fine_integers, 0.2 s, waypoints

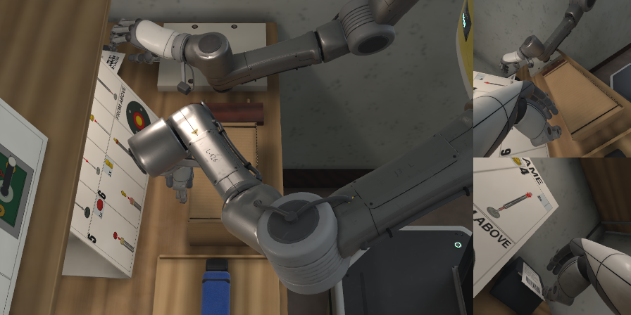R 776 -333 843, 61 -40 -68, 70 -13 71, 32, tips 15 27 134, 25 75 135, 7 75 136, -11 76 131. L 618 74 865, -5 13 -99, -1 99 13, 21, tips 16 -32 134, 25 -69 135, 6 -69 135, -12 -70 131. Base. Camera 500 921 1993, 1 -63 -77, -100 -1 -1
77598,-33258,84325,18947,13867,3604,3174,1463,2674,13430,2469,7453,13534,681,7483,13560,-1136,7560,13120,61807,7432,86550,151,-30866,-2040,2136,1552,-3190,13375,2487,-6942,13506,649,-6949,13503,-1155,-6985,13147,0,0,0

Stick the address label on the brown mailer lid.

77659,-33266,83742,18948,13868,3604,3126,1495,2669,13429,2466,7496,13603,680,7485,13557,-1135,7562,13117,61806,7439,86539,163,-30865,-2049,2101,1543,-3245,13395,2486,-6948,13505,650,-6917,13445,-1156,-6980,13150,-5,10,1
